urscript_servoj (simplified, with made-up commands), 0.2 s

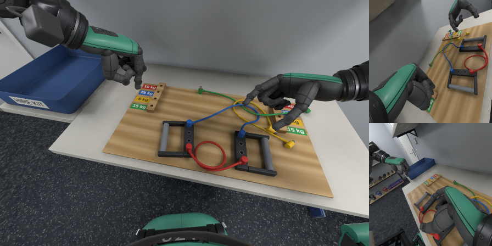R joints 102 103 -95 130 -39 53 -172, 336 -194 206, -36 74 -56, 92 40 -7, 48, tips 15 4 124, 15 89 126, 7 44 74, -10 40 66, -22 39 60. L joints 80 58 -54 124 90 -72 8, 431 92 219, 3 -7 -100, -57 82 -7, 0, tips 21 -44 80, 17 -48 124, 6 -44 74, -10 -40 67, -23 -39 60. Torso joints 242. Base. Camera 135 -6 437, 61 -5 -79, -7 -100 1
right: servoj([1.7880, 1.8021, -1.6521, 2.2772, -0.6883, 0.9221, -3.0052])
right: rq_move(128)
right: set_thumb([0.015, 0.004, 0.124])
right: set_index([0.015, 0.089, 0.126])
right: set_middle([0.007, 0.044, 0.074])
right: set_ring([-0.010, 0.040, 0.066])
right: set_little([-0.022, 0.039, 0.060])
left: servoj([1.3971, 1.0159, -0.9347, 2.1594, 1.5647, -1.2566, 0.1478])
left: rq_move(255)
left: set_thumb([0.021, -0.044, 0.080])
left: set_index([0.017, -0.048, 0.124])
left: set_middle([0.006, -0.044, 0.074])
left: set_ring([-0.010, -0.040, 0.067])
left: set_little([-0.023, -0.039, 0.060])
set_torso([0.242])
set_base([0.000, 0.000, 0.0000])

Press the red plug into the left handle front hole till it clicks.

halt
